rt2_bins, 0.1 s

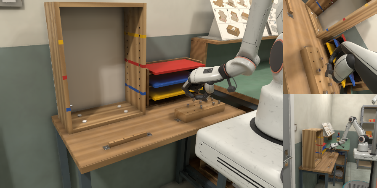R 575 -194 77, 43 -16 -89, 76 60 26, 0, tips 25 53 154, 26 79 156, 9 62 100, -14 58 89, -30 57 81. Base. Camera -181 561 480, 80 -49 -35, -52 -85 0

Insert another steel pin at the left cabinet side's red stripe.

0 130 140 134 140 127 124 255 128 128 128 128 128 128 128 128 128 128 128 128 128 128 128 128 128 128
